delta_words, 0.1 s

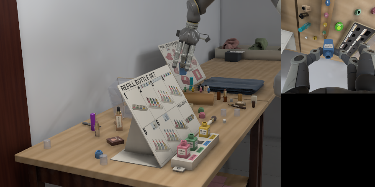R 202 326 1977, -22 97 8, -23 3 -97, 27, tips 0 -26 175, 30 97 176, 0 24 177, -30 94 176. Base. Camera 543, -1 24 97, 100 3 0

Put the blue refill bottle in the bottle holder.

R right 4 up 4 near 51 tipnear 1 ccw 4 close 15t500526489i500500500m500458479r500500500 B500500500
